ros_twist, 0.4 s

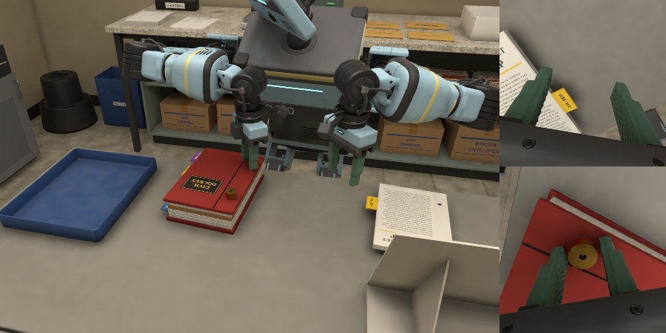R 427 -50 82, 0 0 -100, 74 67 -1, 34. L 505 192 142, 0 0 -100, -66 -75 0, 60. Base. Camera 1283 238 632, -80 -27 -53, -32 95 -1

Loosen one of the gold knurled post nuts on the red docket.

right_twist: {linear: {x: 0.000, y: 0.000, z: 0.000}, angular: {x: 0.00, y: 0.00, z: -0.06}}
right_gripper: {position: 0.000}
left_twist: {linear: {x: 0.000, y: 0.000, z: 0.000}, angular: {x: 0.00, y: 0.00, z: 0.00}}
left_gripper: {position: 0.060}
cmd_vel: {linear: {x: 0.000, y: 0.000}, angular: {z: 0.000}}
